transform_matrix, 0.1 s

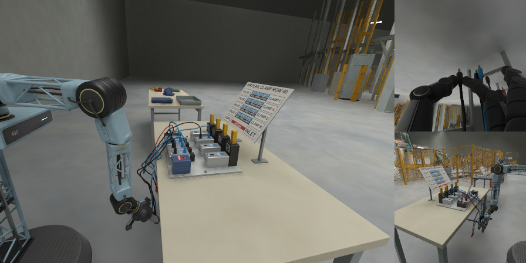R 680 -27 533, 50 39 -77, -59 81 3, 6, tips 0 -16 175, 30 96 176, 0 13 178, -30 95 176. Base. Camera 681 -839 1309, 24 92 -32, 97 -23 5
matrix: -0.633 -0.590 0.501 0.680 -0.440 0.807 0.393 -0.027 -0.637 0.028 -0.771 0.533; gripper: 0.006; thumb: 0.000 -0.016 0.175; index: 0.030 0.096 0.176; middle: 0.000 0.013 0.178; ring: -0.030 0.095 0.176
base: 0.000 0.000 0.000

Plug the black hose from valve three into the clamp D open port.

matrix: -0.633 -0.589 0.502 0.650 -0.440 0.807 0.394 -0.046 -0.637 0.028 -0.770 0.545; gripper: 0.000; thumb: 0.000 0.014 0.158; middle: 0.000 -0.034 0.146
